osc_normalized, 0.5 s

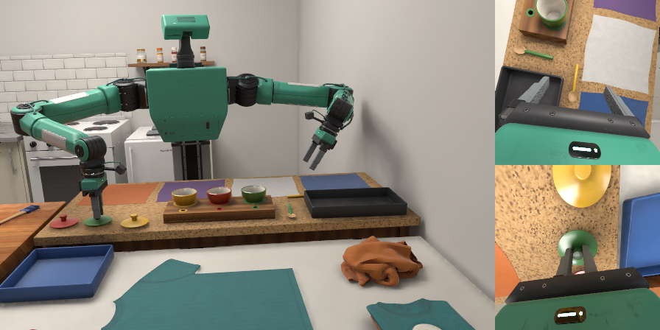R 584 -309 35, 0 -1 -100, 100 -10 0, 21. L 492 407 130, -4 -50 -86, -100 10 -1, 110. Base. Camera 1919 -21 503, -96 14 -25, 15 99 -3

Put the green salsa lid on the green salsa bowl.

[-0.005, 0.108, 0.496, 0.000, 0.000, 0.000, 0.71, 0.000, 0.000, 0.000, 0.000, 0.000, 0.000, -1.00, 0.000, 0.000, 0.000]
